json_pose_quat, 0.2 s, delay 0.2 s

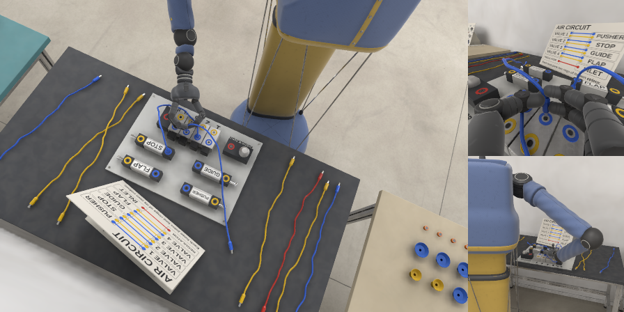R 387 -471 100, 95 15 -27, 16 -99 1, 1, tips 0 -13 157, 15 5 162, -15 15 161. Base. Camera 882 -366 1251, -33 7 -94, -8 99 10
{"arm": {"position": [0.387, -0.471, 0.100], "rotation": [0.045, -0.794, -0.066, -0.603], "gripper": 0.001, "thumb": [0.000, -0.013, 0.157], "index": [0.015, 0.005, 0.162], "middle": [-0.015, 0.015, 0.161]}, "base": [0.000, 0.000, 0.000]}

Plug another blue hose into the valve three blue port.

{"arm": {"position": [0.388, -0.471, 0.091], "rotation": [0.047, -0.793, -0.058, -0.605], "gripper": 0.000, "thumb": [0.000, 0.003, 0.147], "index": [0.015, -0.011, 0.150], "middle": [-0.015, -0.002, 0.151]}}
